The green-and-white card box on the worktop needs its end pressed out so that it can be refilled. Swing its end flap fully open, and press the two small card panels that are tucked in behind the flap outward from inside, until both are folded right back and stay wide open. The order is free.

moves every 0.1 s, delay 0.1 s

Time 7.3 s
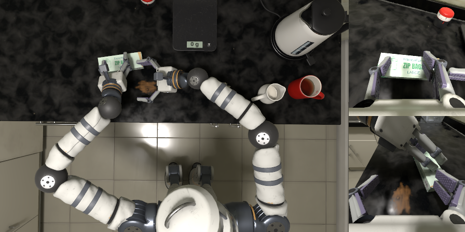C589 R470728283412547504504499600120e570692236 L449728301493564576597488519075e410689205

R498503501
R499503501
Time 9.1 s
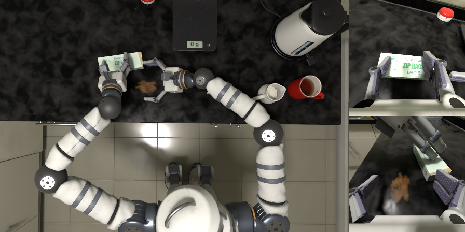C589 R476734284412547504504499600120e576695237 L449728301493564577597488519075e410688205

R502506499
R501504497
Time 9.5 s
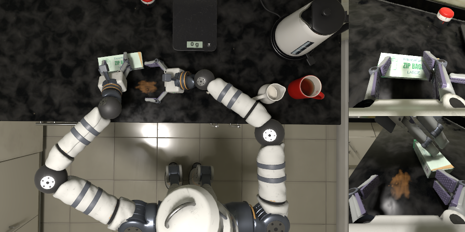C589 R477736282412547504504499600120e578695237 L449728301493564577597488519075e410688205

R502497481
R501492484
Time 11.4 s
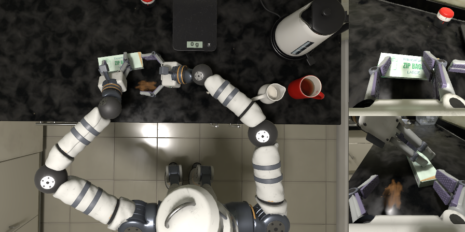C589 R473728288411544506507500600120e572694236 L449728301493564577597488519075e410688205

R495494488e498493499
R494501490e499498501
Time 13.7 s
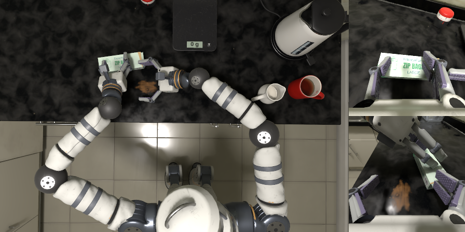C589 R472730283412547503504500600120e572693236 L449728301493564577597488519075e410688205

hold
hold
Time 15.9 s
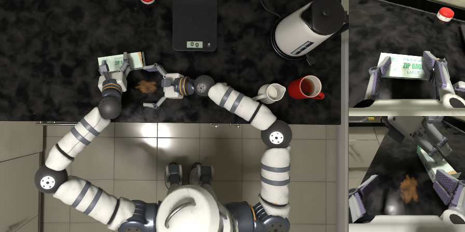C589 R475729281411546505506500600120e578690236 L449728301493564577597488519075e410688205

R494506531500503503500
R498514526500503503500
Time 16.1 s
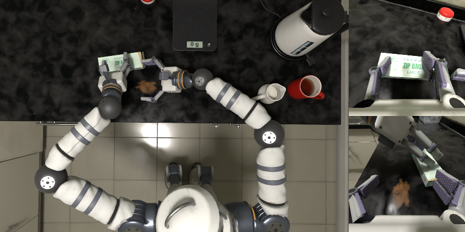C589 R473729287411545506507501600120e573694237 L449728301493564577597488519075e410688205

R500513515
hold
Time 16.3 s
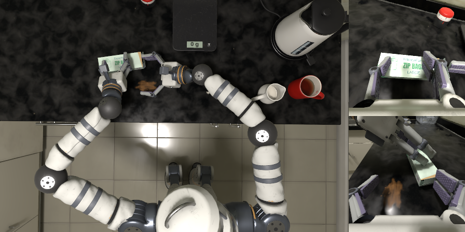C589 R473732290410543507508501600120e570698237 L449728301493564576597488519075e410688205

R500501502
hold
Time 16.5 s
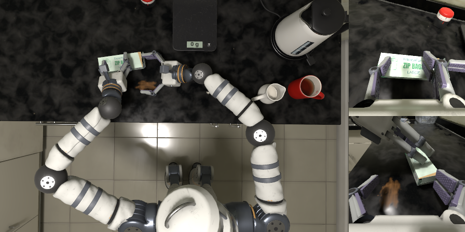C589 R473732290410543507508501600120e570698237 L449728301493564577597488519075e410688205

R500501501
R501497500
R504490498500501501500
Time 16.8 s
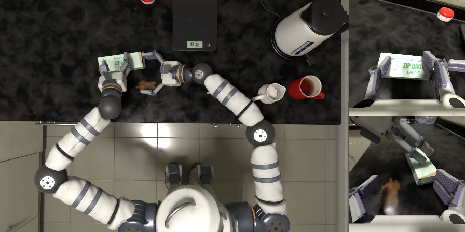C589 R473732290410543507509501600120e571698237 L449728301493564577597488519075e410688205

R503482496e513491500
R499479494e509489499
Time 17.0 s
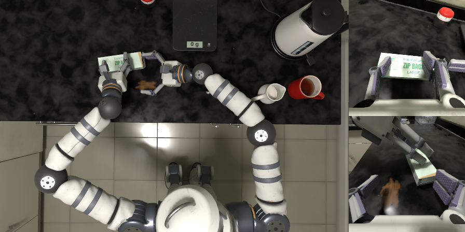C589 R474730290410543508509501600120e573696237 L449728301493564577597488519075e410688205

R491482492e498490499
R484489492e491492497
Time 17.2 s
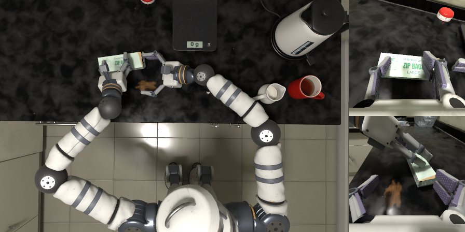C589 R474726289410542509510500600120e573694237 L449728301493564577597488519075e410688205

R482499492e488498498
R484508494e488503499
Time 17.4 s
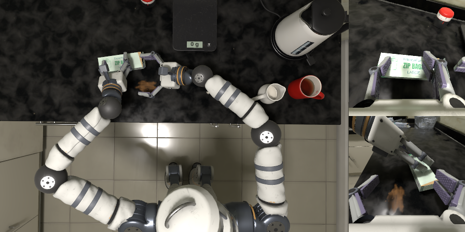C589 R471724287410543508510500600120e571693236 L449728301493564577597488519075e410688205

R489512496
R495512498
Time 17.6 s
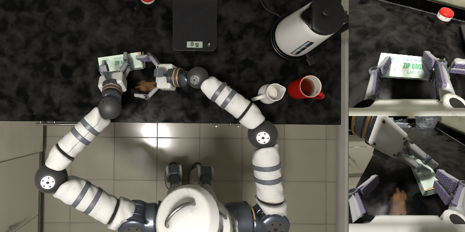C589 R468725286410543508509501600120e569694236 L449728301493564577597488519075e410688205

R502509500
R507506502
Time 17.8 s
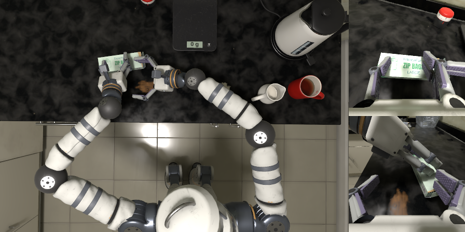C589 R467728285410542508509501600120e569695236 L449728301493564577597488519075e410688205

R509504503
R508506503
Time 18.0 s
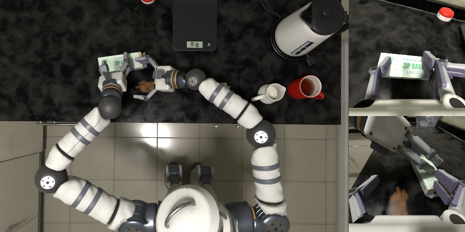C589 R469728286410542508509500600120e571695237 L449728301493564577597488519075e410688205

R508509504500500500500
R507511505
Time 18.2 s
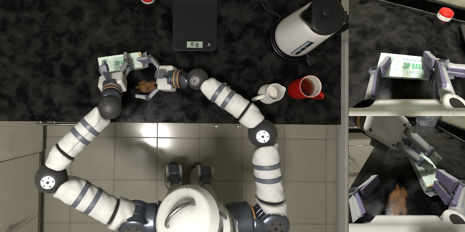C589 R470730286410542508509500600120e572696237 L449728301493564577597488519075e410688205

R507512505
R507512506
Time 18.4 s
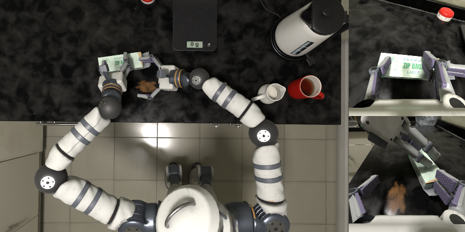C589 R471732287410542508509500600120e573698237 L449728301493564577597488519075e410688205

R506511505
R505509504
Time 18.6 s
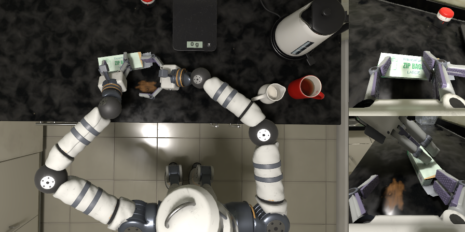C589 R473734288410542508509500600120e573699237 L449728301493564577597488519075e410688205

R503506503
R502504503
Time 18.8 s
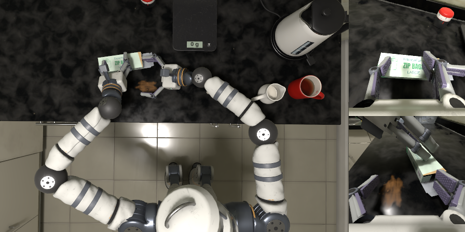C589 R474735289410542508509500600120e573700237 L449728301493564577597488519075e410688205

R500498504
R498489506
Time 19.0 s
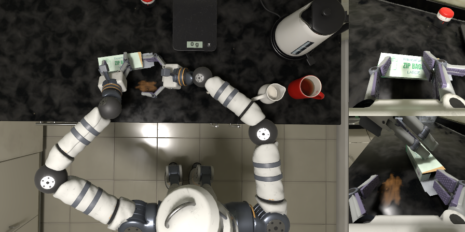C589 R474736289410542508509500600120e573700237 L449728301493564577597488519075e410688205

R498486505
R498491503
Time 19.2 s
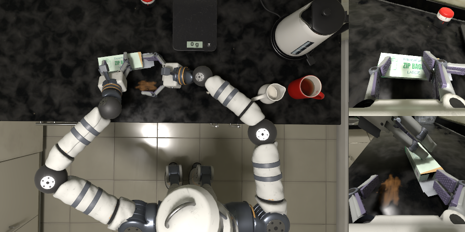C589 R474733290410542508509500600120e572699237 L449728301493564577597488519075e410688205

hold
hold
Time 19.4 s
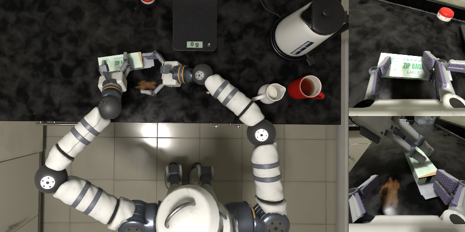C589 R474732291410542508509500600120e571699237 L449728301493564577597488519075e410688205

hold
hold
hold
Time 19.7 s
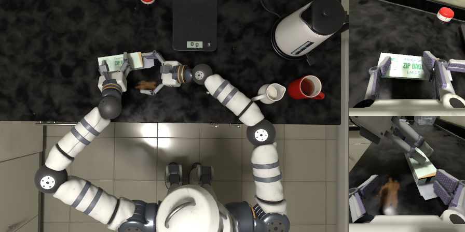C589 R474732291410542508509500600120e571699237 L449728301493564577597488519075e410688205

hold
R500501501
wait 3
R495503498
R491506496500501500500
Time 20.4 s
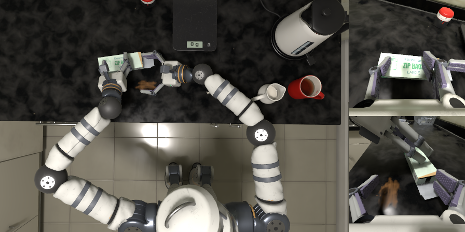C589 R474732291410542508509500600120e571699237 L449728301493564577597488519075e410688205

R489506495
R491503496
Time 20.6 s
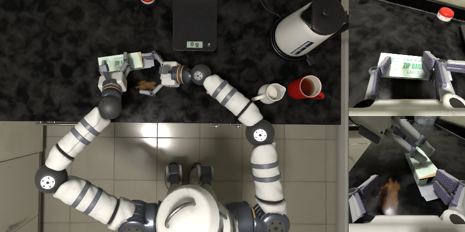C589 R471733290410542509510500600120e570699237 L449728301493564577597488519075e410688205

R493501496
R496501496
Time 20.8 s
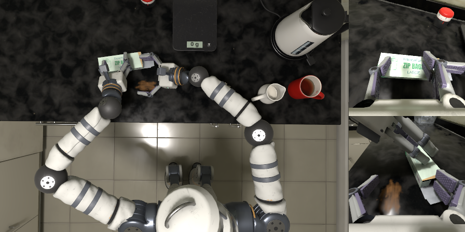C589 R470734289410542509510500599120e569699237 L449728301493564577597488519075e410688205

R499500496500498500500
R503500496500496500500
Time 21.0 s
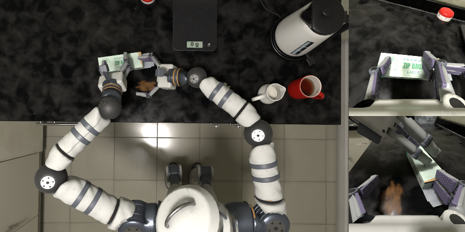C589 R469734288410542509510500599120e569699237 L449728301493564577597488519075e410688205

R505500497500495500500
R507500497500495500500
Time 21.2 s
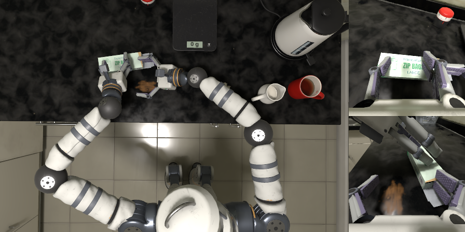C589 R470734287410542506507500600120e570700237 L449728301493564576597488519075e410688204

R508501498500496500500
R509501497500497500500
